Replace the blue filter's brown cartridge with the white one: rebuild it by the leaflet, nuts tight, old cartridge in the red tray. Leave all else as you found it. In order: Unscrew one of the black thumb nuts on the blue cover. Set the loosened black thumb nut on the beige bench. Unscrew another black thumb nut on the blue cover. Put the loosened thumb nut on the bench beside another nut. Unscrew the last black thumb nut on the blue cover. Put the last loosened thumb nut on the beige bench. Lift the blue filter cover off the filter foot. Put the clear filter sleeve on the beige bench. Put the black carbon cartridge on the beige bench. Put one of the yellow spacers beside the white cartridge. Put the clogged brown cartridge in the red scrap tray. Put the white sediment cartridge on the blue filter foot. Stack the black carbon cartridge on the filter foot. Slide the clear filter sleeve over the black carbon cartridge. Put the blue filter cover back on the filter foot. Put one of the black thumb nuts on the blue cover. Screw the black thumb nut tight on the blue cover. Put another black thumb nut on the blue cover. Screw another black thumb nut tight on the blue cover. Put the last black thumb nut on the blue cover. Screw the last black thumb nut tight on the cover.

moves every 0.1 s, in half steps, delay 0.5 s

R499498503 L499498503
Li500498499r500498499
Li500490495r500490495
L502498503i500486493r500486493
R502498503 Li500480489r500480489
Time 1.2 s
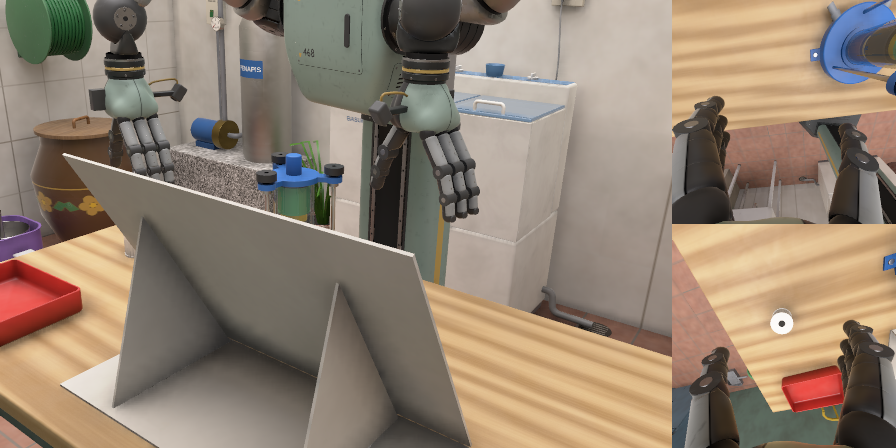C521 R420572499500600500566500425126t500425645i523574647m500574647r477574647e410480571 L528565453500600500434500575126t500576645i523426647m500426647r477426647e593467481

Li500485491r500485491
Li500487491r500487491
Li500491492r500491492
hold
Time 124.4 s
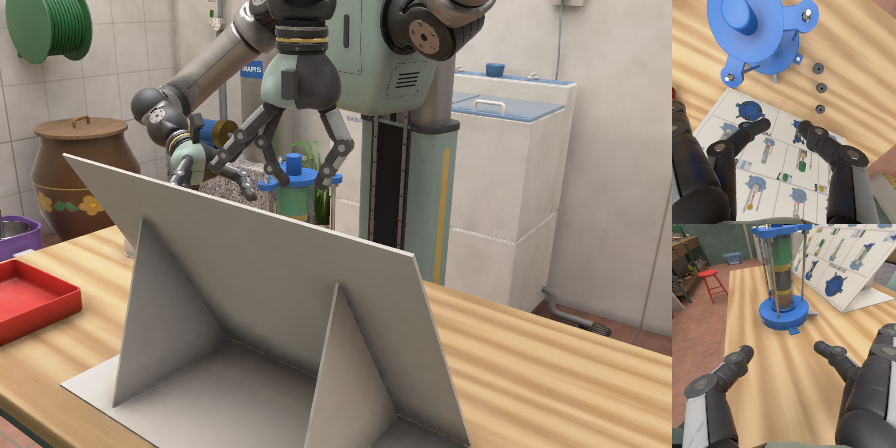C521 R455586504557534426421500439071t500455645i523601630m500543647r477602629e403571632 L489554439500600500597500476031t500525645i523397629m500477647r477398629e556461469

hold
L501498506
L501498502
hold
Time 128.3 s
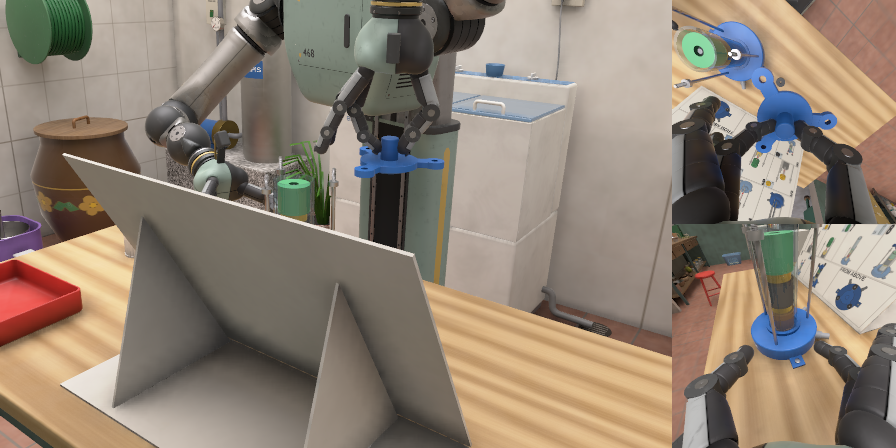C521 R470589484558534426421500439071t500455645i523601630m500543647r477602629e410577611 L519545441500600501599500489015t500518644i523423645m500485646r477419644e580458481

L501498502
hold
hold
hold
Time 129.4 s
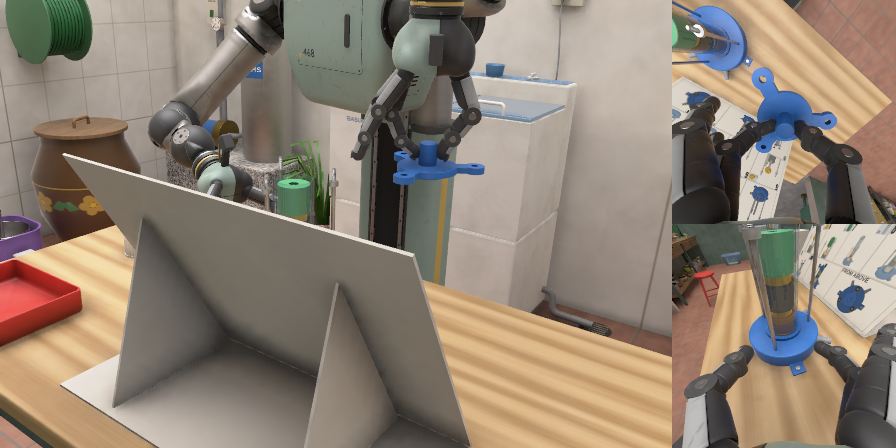C521 R471590482557534426421500439071t500455645i523601630m500543647r477602629e411577608 L528545435500600500599500489015t500518644i523423645m500485646r477419644e583456484

L502498503
R507500496
R514502488
R525504475
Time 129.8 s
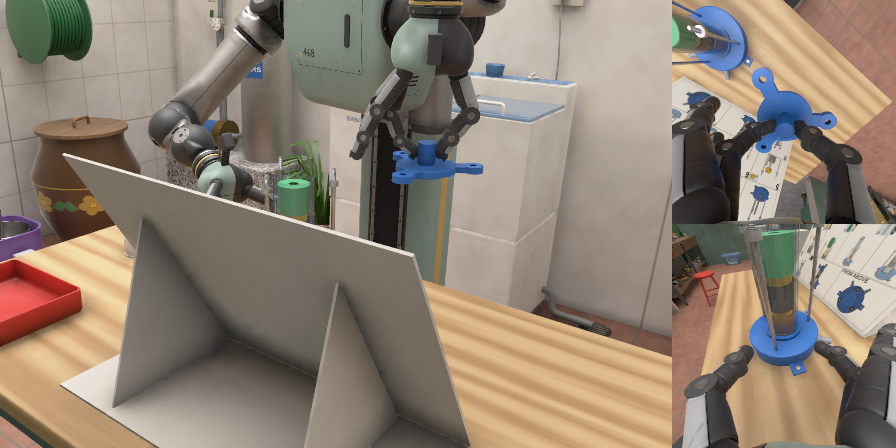C521 R471589482557534426421500439071t500455645i523601630m500543647r477602629e411577608 L527545435500600500599500489015t500518644i523423645m500485646r477419644e583456484

R535506460e518500454
R542508452500500500500
R541508450
R537504456
R529500466t500501500m500498500
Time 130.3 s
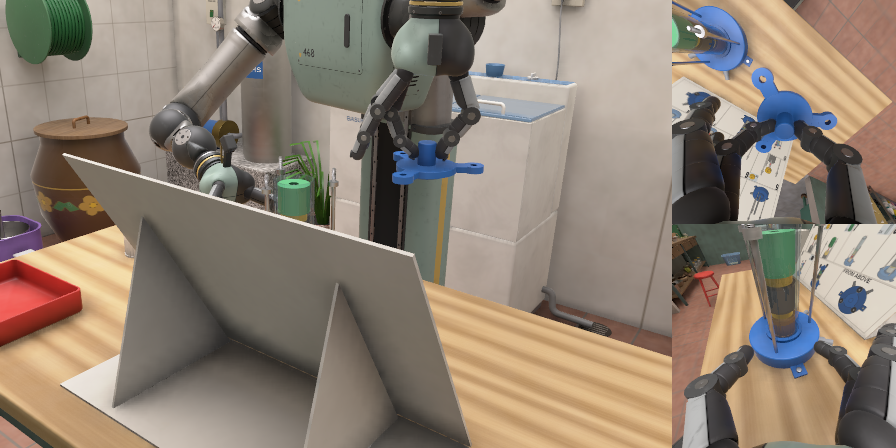C521 R473590481557534426421500439071t500455645i523601630m500543647r477602629e412578607 L527545435500600500599500489015t500518644i523423645m500485646r477419644e583456484

R518498479t500505500m500495500
R510498490t500508500m500492500
Rt500511500m500490500
Rt500503499i500501499m500495499
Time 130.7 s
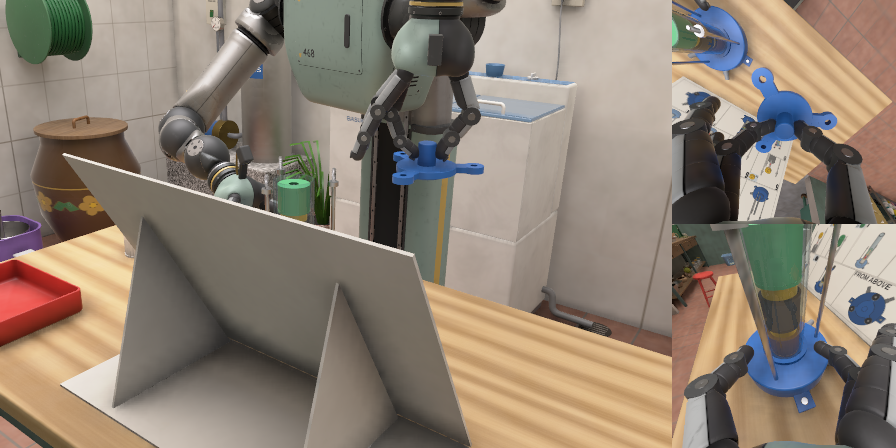C521 R481592471558534426421500438071t500455645i523601630m500543647r477602629e417578596 L527545435500600500599500489015t500518644i523423645m500485646r477419644e583456484

Rt500510498i500499501m500485497r500498502
Rt500517496i500496503m500473492r500495504
Rt500522495i500493505m500468490r500493505
R499496503t500522495i500493506r500494505
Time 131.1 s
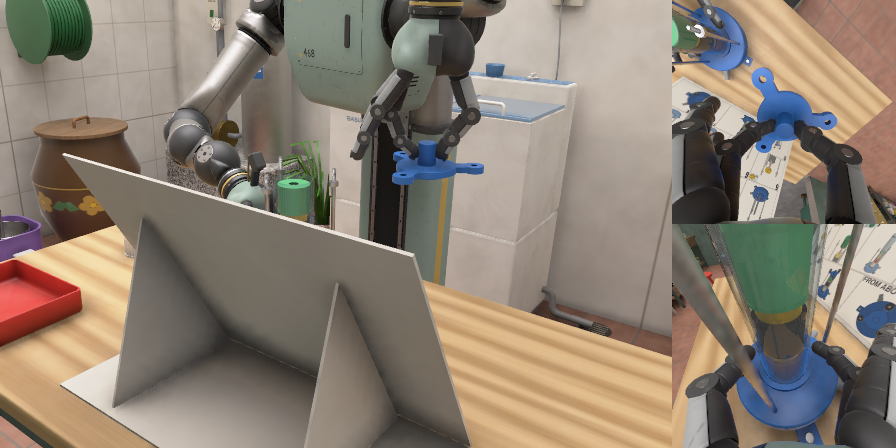C521 R486592465558534426421500439064t500458645i523601630m500539647r477602629e421578590 L527545435500600500599500489015t500518644i523423645m500485646r477419644e583456484

R499488503t500523494i500494505m500468489r500494505
R499476503i500493504r500493505
R501456502i500494504
R501438502i500496503m500468490r500495503
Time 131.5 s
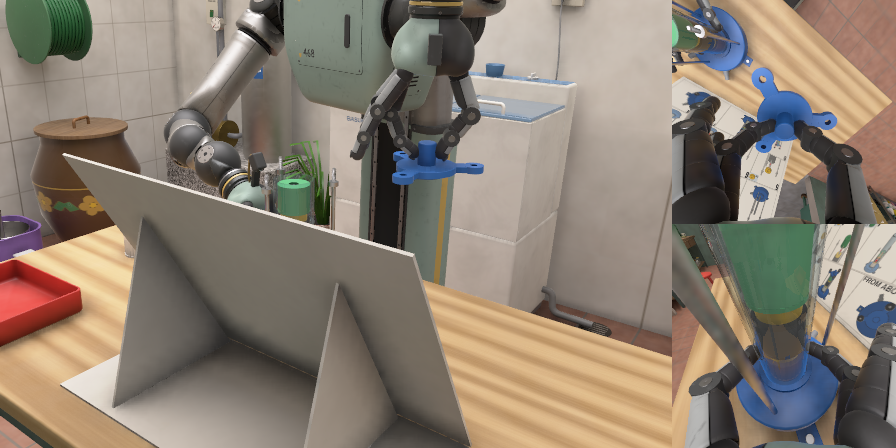C521 R486592465558534426421500439052t500463644i523598633m500532646r477599632e421578590 L527545435500600500599500489015t500518644i523423645m500485646r477419644e583456484

R502424503t500522495i500493504r500494504e483470477
R501414502i500495503r500493504e479464475
R501412502i500499501r500495503
R501410502i500499500m500469490r500498501
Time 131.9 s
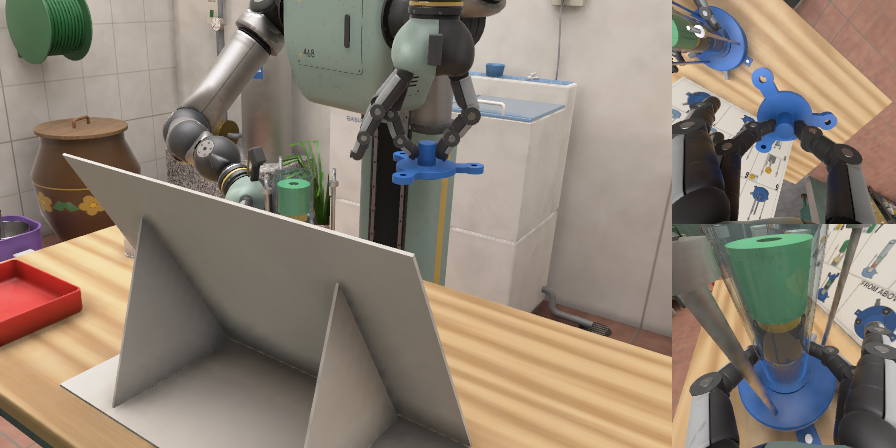C521 R485589465558534426421500439051t500464644i523590639m500532646r477591638e421577590 L527545435500600500599500489015t500518644i523423645m500485646r477419644e583456484

R497412504i500499500r500498501
R493418504500502500500t500521495i500500499
R482436505500508500500i500498501
R465460508500514500500i500496502
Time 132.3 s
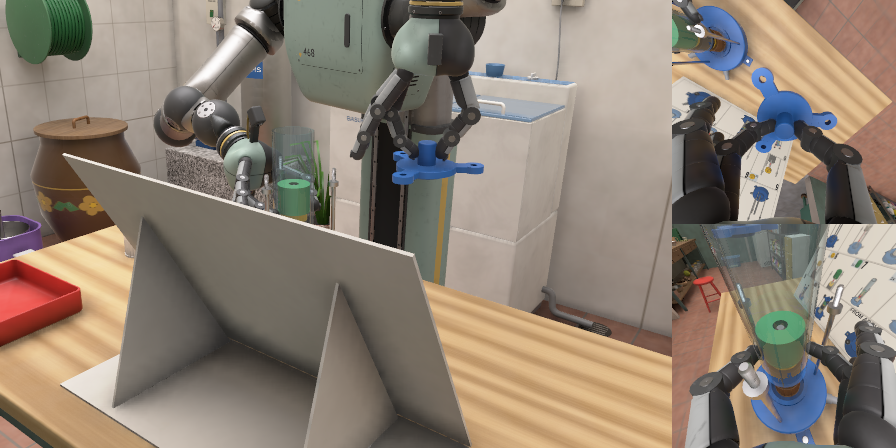C521 R486573465558534426421500439051t500464644i523584643m500533646r477584643e417572586 L527545435500600500599500489015t500518644i523423645m500485646r477419644e583456484

R444488510498524501500e481504527
R426510511498530501500e481518545
R420524512500534500500e487526551
R417528512499536498500i500498501r500499500e492530552
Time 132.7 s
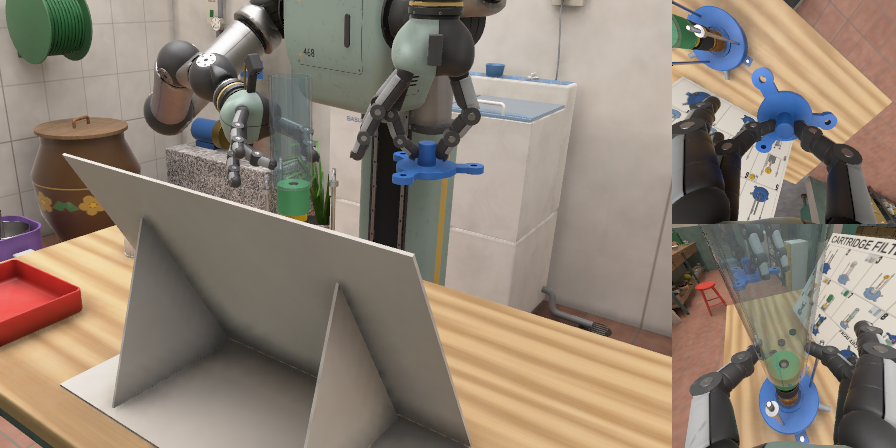C521 R485555465557534425420500440051t500464644i523584642m500533646r477582644e414564580 L527545435500600500599500489015t500518644i523423645m500485646r477419644e583456484

R415532513500538500500e495530553
R417532512498538501500e499528548
R426536507498536501500r500497501
R437546498500536500500
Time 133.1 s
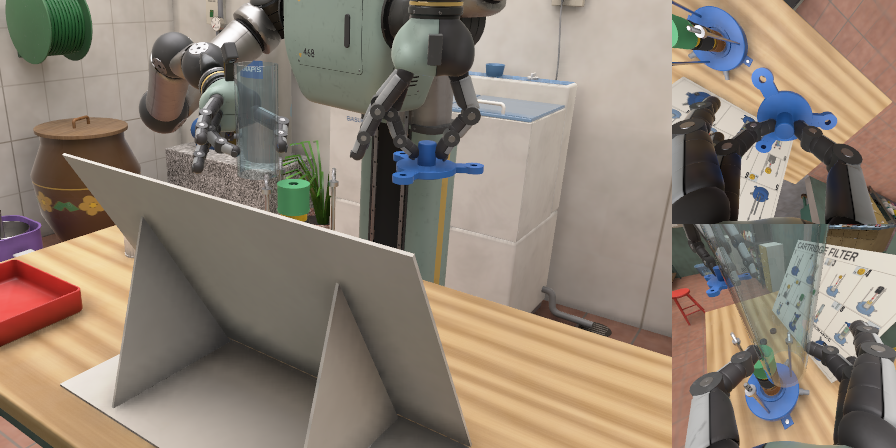C521 R471554466541534416410500456051t500464644i523580644m500533646r477582644e411565585 L527545435500600500599500489015t500518644i523423645m500485646r477419644e583456484

R453558485500538500500
R468568475498538501500e534528499
R480576468498538501500e532518480
R482582464500538500500e534510463
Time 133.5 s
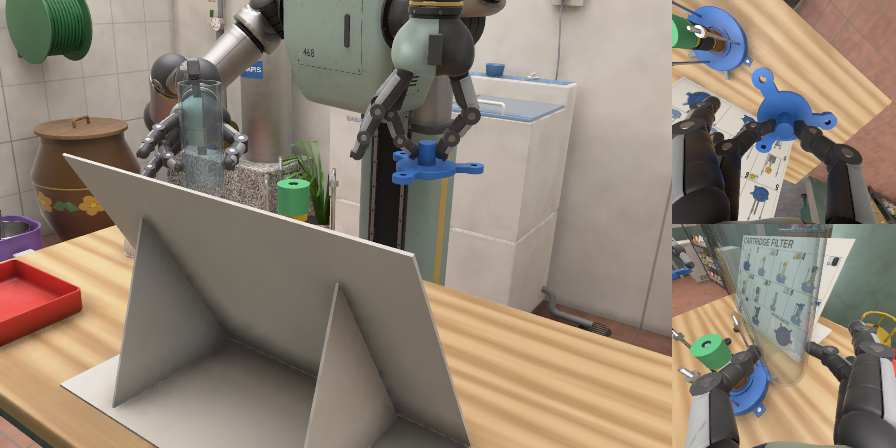C521 R452561468517534408402500482051t500464644i523578645m500533646r477581644e409571596 L527545435500600500599500489015t500518644i523423645m500485646r477419644e583456484

R485580465500536500500e537506452
R488572470498532501500e538502449
R493558479498522501500e534502458
R497546486498514501500e528504468
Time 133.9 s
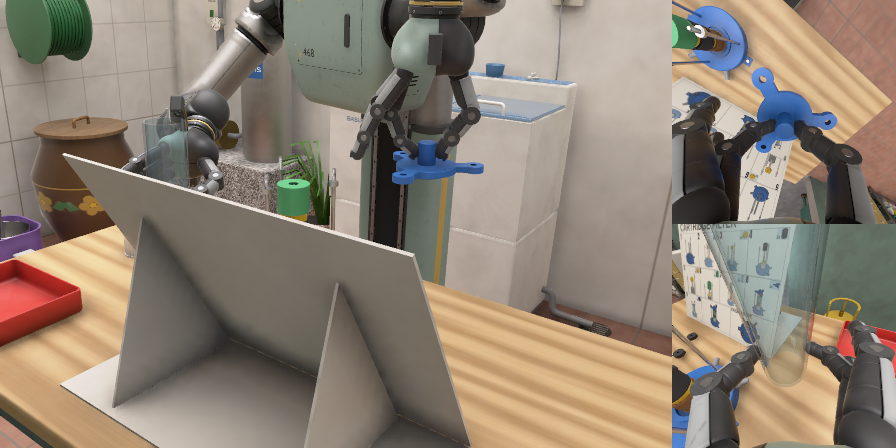C521 R442575463491534406400500509051t500464644i523578645m500533646r477578645e415577600 L527545435500600500599500489015t500518644i523423645m500485646r477419644e583456484

R499532494499508503500
R500524500
R501512502
R501506502
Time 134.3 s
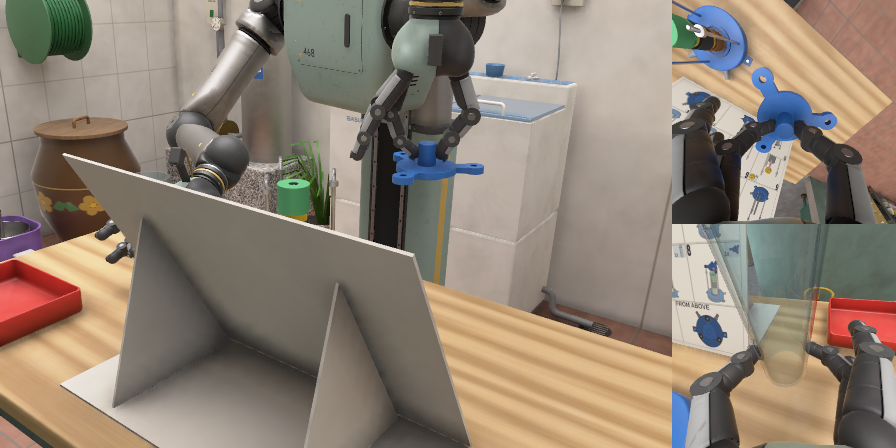C521 R439592456469535411406500533051t500464644i523578645m500533646r477578645e422579592 L527545435500600500599500489015t500518644i523423645m500485646r477419644e583456484

R501502502
hold
hold
R499498503499498498500t500516497m500476494
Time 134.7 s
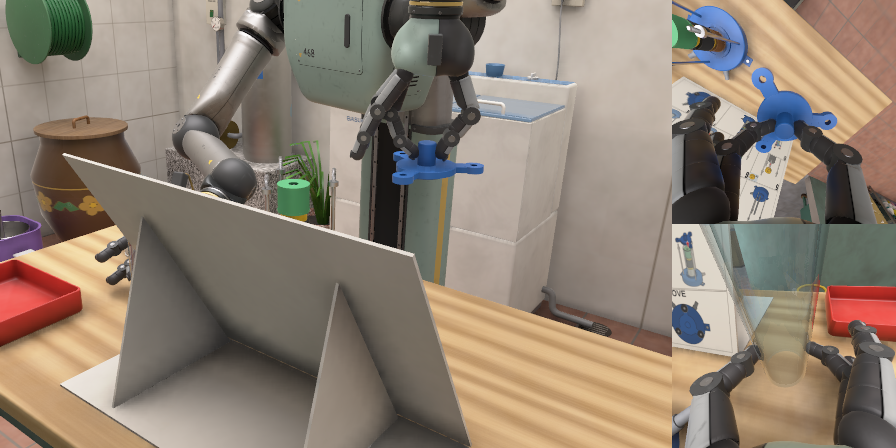C521 R438599455465534413407499538051t500464644i523578645m500533646r477578645e426580588 L527545435500600500599500489015t500518644i523423645m500485646r477419644e583456484

Rt500505499m500492499
R499498503500498500500t500499500m500500501
Rm500501500
Rt500499500
R500498504t500499500m500500499
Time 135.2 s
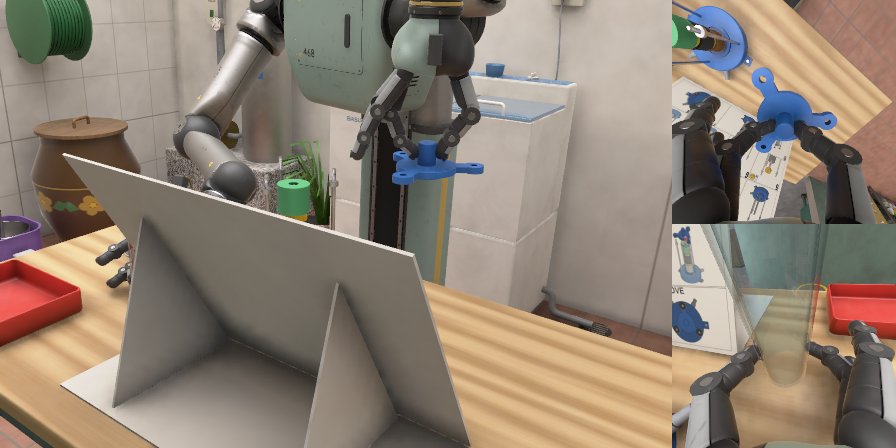C521 R438600455465534413407499538051t500464644i523578645m500533646r477578645e426580588 L527545435500600500599500489015t500518644i523423645m500485646r477419644e583456484

R503498510t500497500m500502500
R508498518t500493500i500508496m500507500r500508496
R513498532t500492500i500514492m500509500r500516491 Lm500528487
R516498546t500495500i500514492m500506500r500517490e488504523
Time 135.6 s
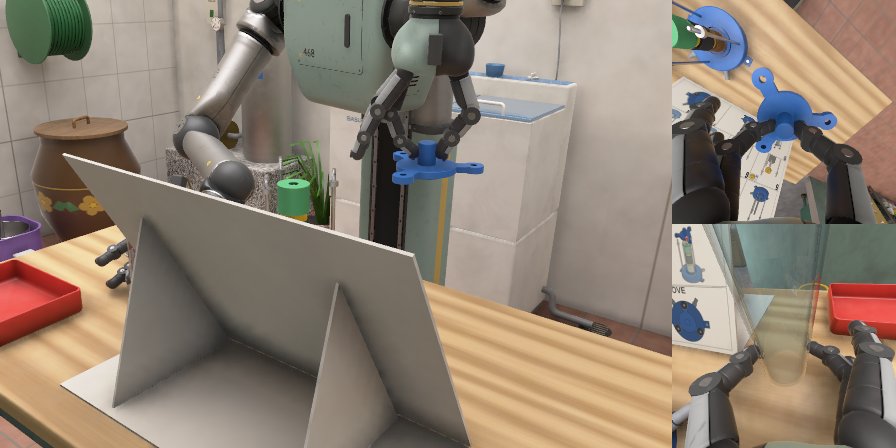C521 R438600455466534412407500536055t500463645i523578645m500535647r477578645e426580589 L527545435500600500599500489015t500518644i523423645m500485646r477419644e583456484

R522498556i500513491r500515490e483502528
R525496562498498501500t500502500i500513490m500498500r500512491e485504531
R527492556500492500500t500505500m500495500e484504537
R527486544500486500500e477500538
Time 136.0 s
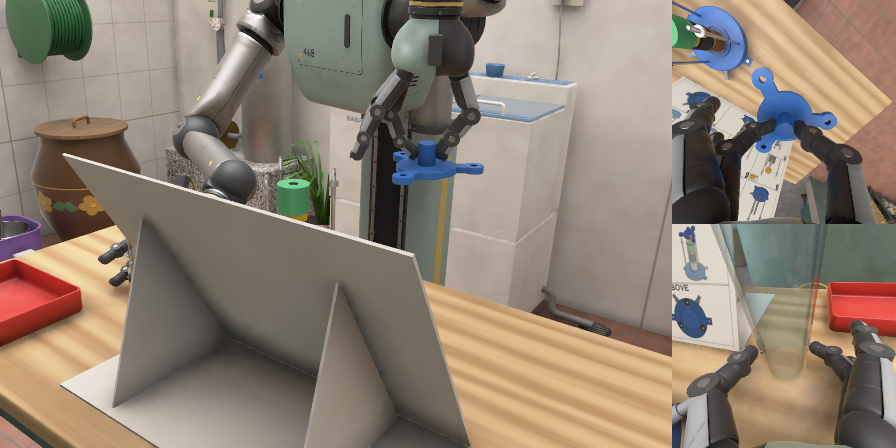C521 R439600457466534412407500536062t500459645i523582644m500539647r477581643e426581590 L527545435500600500599500489015t500518644i523423645m500485646r477419644e583456484

R529480532500476500500t500502500m500497500e470494540
R530476522500468500500t500509499i500498502m500486498r500498502e463486541
R530470517500466500500t500502500i500501499m500498500r500499500e461480537
R531468515499464498500t500508500i500499501m500490499r500499501e460474531
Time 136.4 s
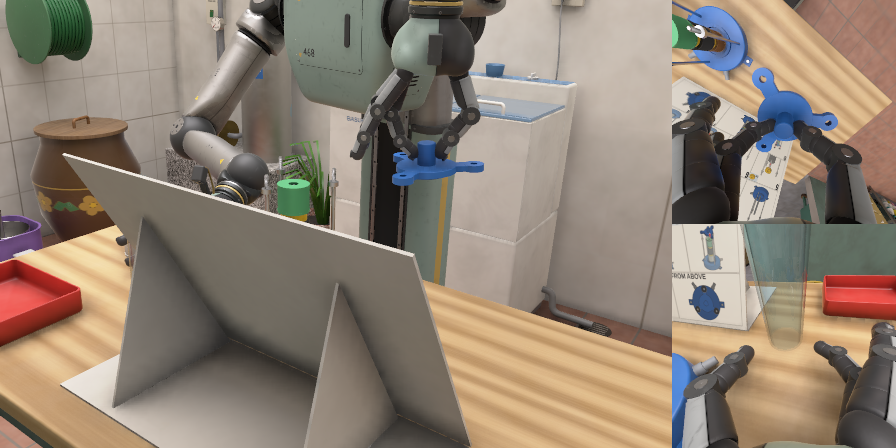C521 R444600469467534412406500535069t500456645i523598633m500542647r477600631e423582596 L527545435500600500599500489015t500518644i523423645m500485646r477419644e583456484

R530470513499462498500t500499501i500501499m500505501r500502498e460470522
R530470513500462500500i500502498
R530470513500460500500i500502498
R530468513500460500500t500498500
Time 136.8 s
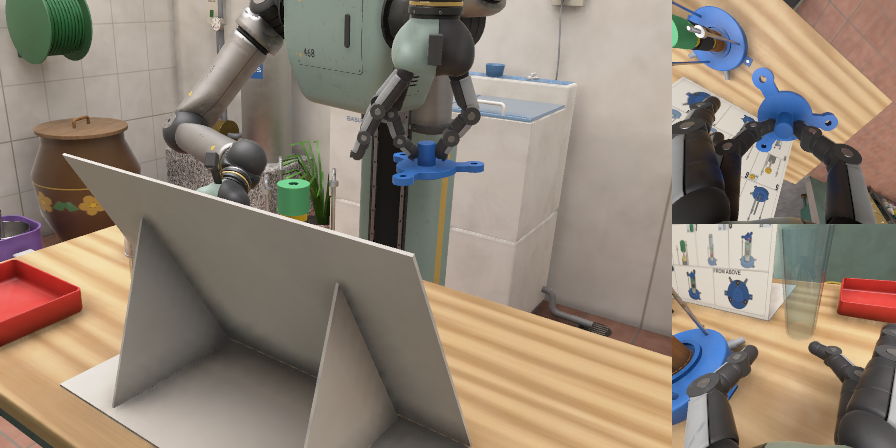C521 R451595475484534407401500517054t500462644i523602630m500533646r477602630e416581605 L527545435500600500599500489015t500517644i523423645m500485646r477419644e583456484

R528468514500462500500
R530470513502462499500
R529470511502462499500e470456480
R529470511500462500500e473456476
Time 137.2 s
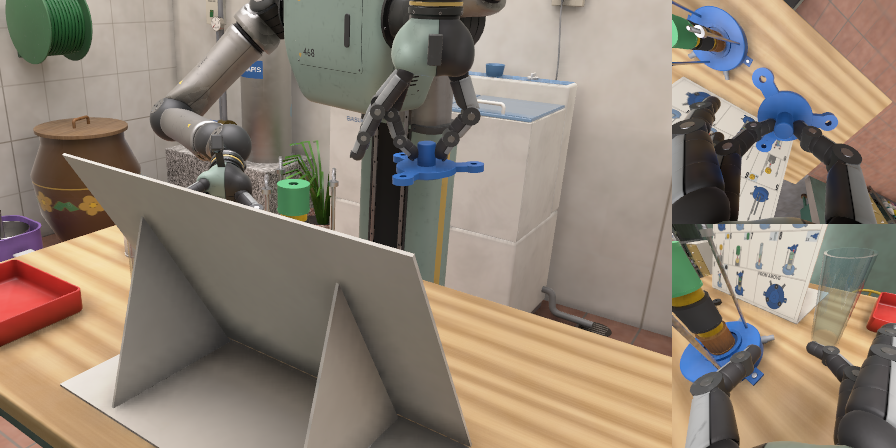C521 R458589477509534406401500490055t500463645i523601631m500535647r477601631e408575610 L527545435500600500599500489015t500517644i523423645m500485646r477419644e583456484

R526472510500466500500i500503497
R524476510502470499500
R518482508500478500500
R510488506500488500500
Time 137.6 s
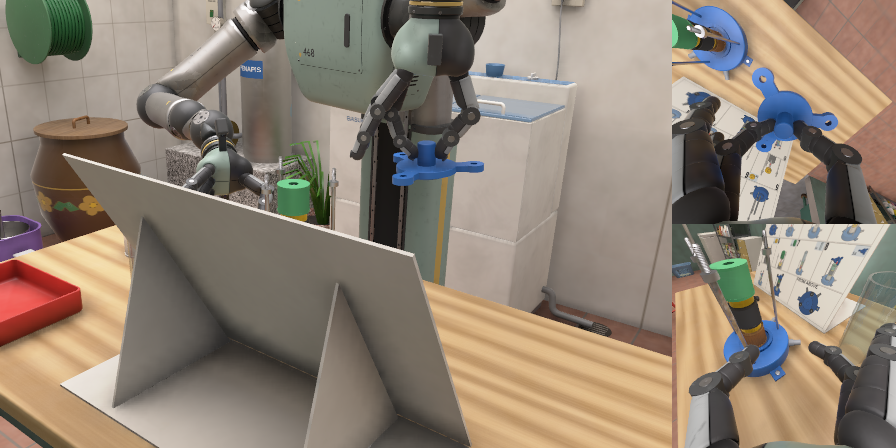C521 R465583480535534413407500462058t500462645i523601631m500537647r477601631e402567610 L527545435500600500599500489015t500517644i523423645m500485646r477419644e583456484

R504494503500494500500
R501496502
hold
hold
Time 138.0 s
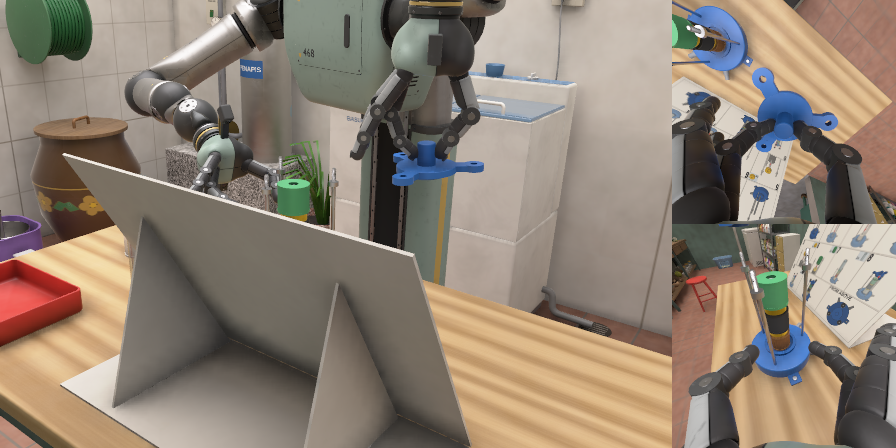C521 R471578482555534424419500442058t500462645i523601631m500537647r477601631e397560605 L527545435500600500599500489015t500517644i523423645m500485646r477419644e583456484

hold
hold
hold
R505500497
R512502489
